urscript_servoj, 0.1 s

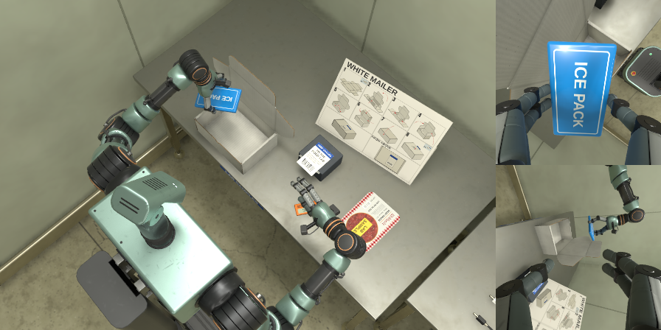R joints 5 8 108 78 -88 -66, 461 -51 1138, 12 94 -31, 4 30 95, 72, tips 0 -46 146, 12 44 147, -12 44 147. L joints 15 39 105 43 -103 43, 510 393 1091, 23 -6 -97, -83 -53 -16, 79, tips 0 50 145, 12 -47 147, -12 -46 147. Torso joints 882. Base. Camera 3 -410 2672, 24 32 -92, 74 -67 -4
servoj([0.0852, 0.1395, 1.8795, 1.3687, -1.5335, -1.1447]) # right
rq_move(109) # right
set_thumb([0.000, -0.046, 0.146]) # right
set_index([0.012, 0.044, 0.147]) # right
set_middle([-0.012, 0.044, 0.147]) # right
servoj([0.2627, 0.6786, 1.8391, 0.7573, -1.8006, 0.7495]) # left
rq_move(95) # left
set_thumb([0.000, 0.050, 0.145]) # left
set_index([0.012, -0.047, 0.147]) # left
set_middle([-0.012, -0.046, 0.147]) # left
set_torso([0.882])
set_base([0.000, 0.000, 0.0000])

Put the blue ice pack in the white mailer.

servoj([0.0841, 0.1405, 1.8808, 1.3704, -1.5329, -1.1450]) # right
set_index([0.012, 0.044, 0.146]) # right
set_middle([-0.012, 0.044, 0.146]) # right
servoj([0.2531, 0.5078, 1.7332, 0.5683, -1.8241, 0.4246]) # left
rq_move(125) # left
set_thumb([0.000, 0.028, 0.144]) # left
set_index([0.012, -0.029, 0.146]) # left
set_middle([-0.012, -0.029, 0.145]) # left
